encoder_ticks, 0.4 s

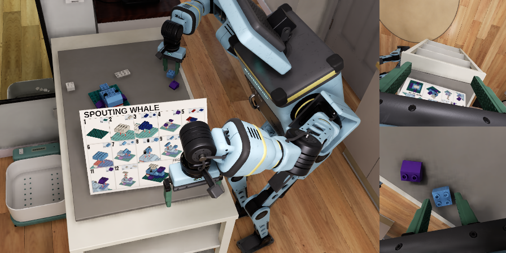R joints -22 79 44 135 82 -93 -8, 304 -422 51, -1 -1 -100, 71 -71 -1, 43. L joints 151 34 -106 45 107 -114 -86, 583 396 380, 0 0 -100, 100 -10 0, 110. Torso joints 414. Base. Camera 872 918 1296, -30 -60 -74, -92 39 6
1802,2948,2544,3585,2980,990,1959,43,3764,2438,846,2555,3267,755,1074,110,414,0,0,2048

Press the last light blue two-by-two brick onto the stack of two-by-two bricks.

1748,2956,2555,3582,2958,1030,1961,3,3765,2437,847,2554,3266,754,1073,110,414,0,0,2048
